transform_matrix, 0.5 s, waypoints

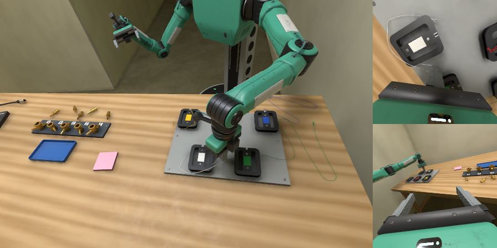R 574 -231 184, 40 90 -16, 90 -42 -15, 110. L 731 518 42, 2 0 -100, -100 2 -2, 0. Camera 1005 723 586, -40 -55 -74, -71 70 -13
right matrix: 0.199 0.896 0.397 0.574 0.081 -0.418 0.905 -0.231 0.977 -0.147 -0.156 0.184; gripper: 0.110
left matrix: -0.024 -1.000 0.015 0.731 -1.000 0.024 0.004 0.518 -0.005 -0.015 -1.000 0.042; gripper: 0.000

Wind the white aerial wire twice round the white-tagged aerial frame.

right matrix: 0.195 0.900 0.390 0.574 0.085 -0.411 0.908 -0.232 0.977 -0.144 -0.157 0.184
left matrix: -0.038 -0.999 0.009 0.731 -0.999 0.038 0.006 0.517 -0.006 -0.008 -1.000 0.040; gripper: 0.016
